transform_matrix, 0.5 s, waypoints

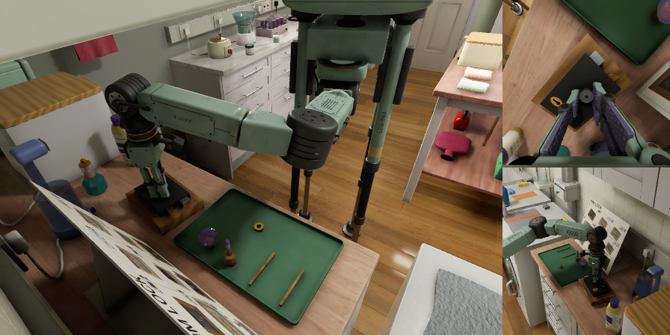R 640 -357 76, 0 0 -100, 94 35 0, 21. Base. Camera 1054 85 549, -72 -33 -61, -37 93 -6
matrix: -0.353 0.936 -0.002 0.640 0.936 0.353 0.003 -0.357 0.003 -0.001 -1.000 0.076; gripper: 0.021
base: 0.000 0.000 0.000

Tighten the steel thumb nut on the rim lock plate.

matrix: -0.353 0.936 -0.002 0.641 0.936 0.353 0.003 -0.357 0.003 -0.001 -1.000 0.076; gripper: 0.037
